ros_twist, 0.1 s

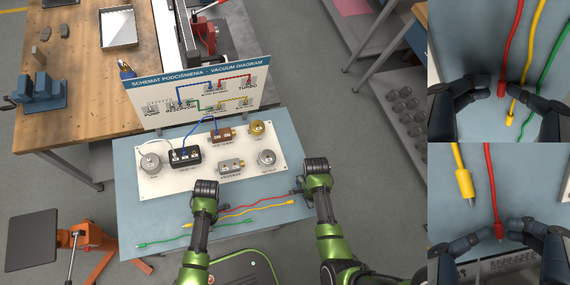R 380 -353 4, 17 -10 -98, 98 -9 18, 22, tips 0 -20 129, 12 19 131, -12 19 130. L 419 63 3, 17 7 -98, -98 9 -16, 22, tips 0 19 129, 12 -20 131, -12 -20 130. Base. Camera 255 85 1075, 39 -13 -91, -31 -95 0

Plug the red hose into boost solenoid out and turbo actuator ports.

right_twist: {linear: {x: 0.000, y: 0.000, z: 0.000}, angular: {x: 0.00, y: 0.00, z: 0.00}}
right_gripper: {position: 0.023}
right_thumb: {thumb_x: 0.000, thumb_y: 0.000, thumb_z: 0.000}
right_index: {index_x: 0.000, index_y: 0.000, index_z: 0.000}
right_middle: {middle_x: 0.000, middle_y: 0.000, middle_z: 0.000}
left_twist: {linear: {x: 0.000, y: 0.000, z: 0.000}, angular: {x: 0.00, y: 0.00, z: 0.00}}
left_gripper: {position: 0.024}
left_thumb: {thumb_x: 0.000, thumb_y: 0.000, thumb_z: 0.000}
left_index: {index_x: 0.000, index_y: 0.000, index_z: 0.000}
left_middle: {middle_x: 0.000, middle_y: 0.000, middle_z: 0.000}
cmd_vel: {linear: {x: 0.000, y: 0.000}, angular: {z: 0.00}}
